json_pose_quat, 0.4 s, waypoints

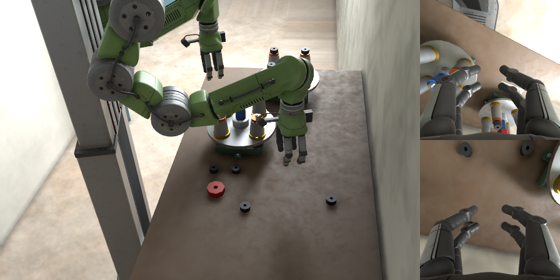R 411 -191 128, 0 1 -100, -6 100 1, 41, tips 19 -28 146, 18 29 146, -18 29 147, -18 -29 147. L 233 195 178, 0 0 -100, -14 99 0, 33, tips 19 24 146, 18 -25 146, -18 -25 147, -18 24 146. Base. Camera 199 -1133 960, 0 78 -63, 99 -7 -8
{"right": {"position": [0.411, -0.191, 0.128], "rotation": [0.002, 0.029, -1.000, -0.006], "gripper": 0.041, "thumb": [0.019, -0.028, 0.146], "index": [0.018, 0.029, 0.146], "middle": [-0.018, 0.029, 0.147], "ring": [-0.018, -0.029, 0.147]}, "left": {"position": [0.233, 0.195, 0.178], "rotation": [0.000, 0.068, -0.998, -0.002], "gripper": 0.033, "thumb": [0.019, 0.024, 0.146], "index": [0.018, -0.025, 0.146], "middle": [-0.018, -0.025, 0.147], "ring": [-0.018, 0.024, 0.146]}, "base": [0.000, 0.000, 0.000]}

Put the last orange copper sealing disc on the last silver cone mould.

{"right": {"position": [0.419, -0.317, 0.100], "rotation": [0.001, 0.028, -1.000, 0.000], "middle": [-0.018, 0.030, 0.147]}, "left": {"middle": [-0.018, -0.024, 0.147], "ring": [-0.018, 0.025, 0.146]}}
